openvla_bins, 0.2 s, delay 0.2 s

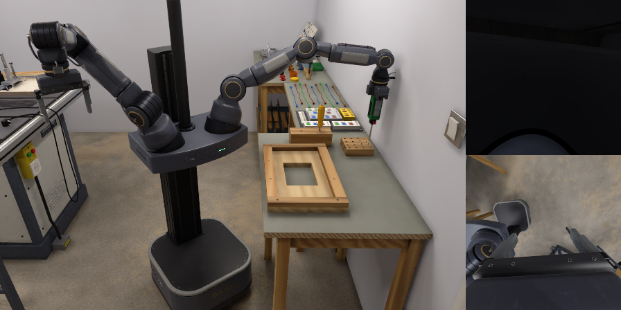R -489 -124 1067, 2 87 49, -83 29 -48, 110. L 608 -190 1545, 2 87 50, -1 50 -87, 42. Base. Camera 810, -2 -87 -49

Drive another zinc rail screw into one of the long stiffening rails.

128 128 128 128 128 128 255 128 132 131 128 128 128 74 128 128 128
